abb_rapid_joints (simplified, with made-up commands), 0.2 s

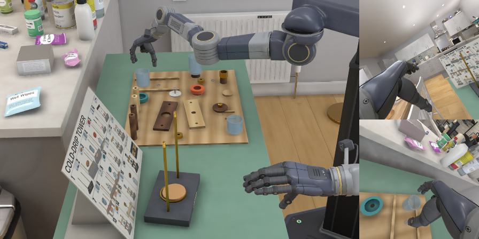R joints 77 85 81 42 -61 -61 -34, 22 -862 125, 0 2 -100, 1 -100 -2, 80, tips 15 -1 124, 24 94 125, 7 95 125, -10 40 66, -21 39 60. L joints 6 73 -39 43 102 -48 -51, 711 -67 289, 26 -68 -69, -43 56 -71, 96, tips 15 12 123, 21 -106 124, 4 -106 125, -13 -107 122, -28 -104 102. Torso joints 517. Base. Camera 1501 203 1013, -72 -44 -54, -50 86 -3
T_ROB_R: MoveAbsJ [77.3,84.9,81.3,42.0,-60.8,-60.8,-34.1], v10, fine, tool0;
T_ROB_R: g_MoveTo 80.2;
T_ROB_R: Set_thumb [15.4,-0.8,124.3];
T_ROB_R: Set_index [23.9,93.9,125.3];
T_ROB_R: Set_middle [6.7,94.9,125.3];
T_ROB_R: Set_ring [-9.5,40.1,65.7];
T_ROB_R: Set_little [-21.1,38.8,59.5];
T_ROB_L: MoveAbsJ [6.4,72.8,-38.8,43.0,102.1,-48.0,-51.0], v10, fine, tool0;
T_ROB_L: g_MoveTo 96.0;
T_ROB_L: Set_thumb [15.1,12.0,123.1];
T_ROB_L: Set_index [21.1,-105.7,124.2];
T_ROB_L: Set_middle [4.0,-106.2,125.3];
T_ROB_L: Set_ring [-12.5,-106.9,121.5];
T_ROB_L: Set_little [-28.1,-104.4,102.2];
Set_torso [516.7];
Set_base [0.0,0.0,0.0];

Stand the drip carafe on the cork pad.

T_ROB_R: MoveAbsJ [83.7,83.6,80.1,30.6,-61.3,-56.2,-29.0], v300, fine, tool0;
T_ROB_R: g_MoveTo 80.4;
T_ROB_R: Set_thumb [15.4,-0.5,124.2];
T_ROB_R: Set_index [23.9,94.1,125.3];
T_ROB_R: Set_ring [-9.6,40.3,65.7];
T_ROB_R: Set_little [-21.0,39.1,58.7];
T_ROB_L: MoveAbsJ [6.4,72.8,-38.7,42.7,102.2,-48.0,-51.2], v10, fine, tool0;
Set_base [0.1,0.1,0.0];
